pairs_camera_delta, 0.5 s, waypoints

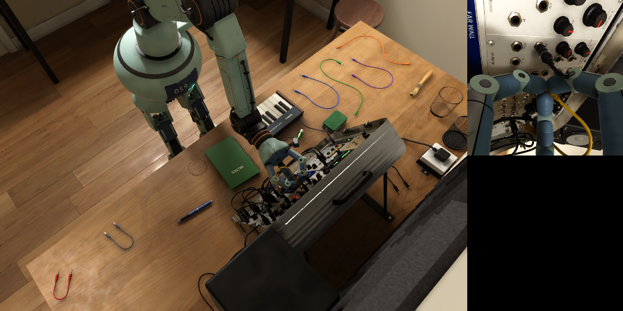R 174 77 945, 55 74 -39, -22 -33 -92, 3, tips 0 -8 135, 9 5 133, -10 5 133. Base. Camera 1099, -3 -50 -87

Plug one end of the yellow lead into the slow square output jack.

position x=+1 y=+6 z=-2 rotation rx=+0.0 ry=-0.1 rz=+0.1 grip=-3 thumb thumb_x=+0 thumb_y=+1 thumb_z=+0 index index_x=-7 index_y=-3 index_z=-5 middle middle_x=+8 middle_y=-3 middle_z=-6 | base forward=+0 left=+0 turn_left=+0.0
